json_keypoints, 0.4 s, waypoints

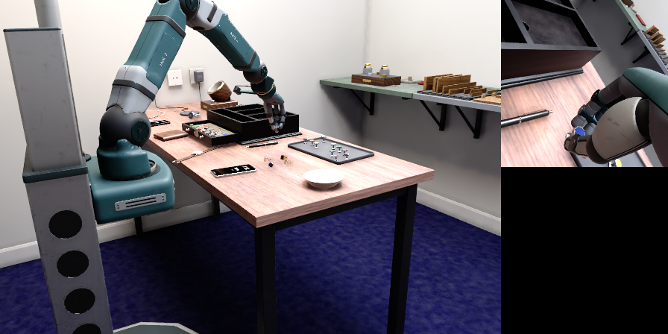R 609 291 83, 8 -1 -100, 86 50 6, 9, tips 16 35 125, 21 60 126, 4 58 126. Base. Camera -80 -1011 419, 39 87 -31, 91 -42 -3
{"arm": {"points": [600.0, 292.6, 202.5, 596.7, 283.8, 82.0, 621.9, 298.4, 83.8], "thumb": [16.0, 35.2, 124.7], "index": [20.8, 60.4, 125.7], "middle": [4.1, 58.4, 125.7]}, "base": [0.0, 0.0, 0.000]}

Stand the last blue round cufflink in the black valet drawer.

{"arm": {"points": [471.7, 369.8, 202.2, 472.2, 362.9, 82.0, 486.7, 376.6, 82.9], "thumb": [16.0, 41.9, 123.2], "index": [21.1, 56.7, 124.5], "middle": [4.4, 55.9, 124.7]}}
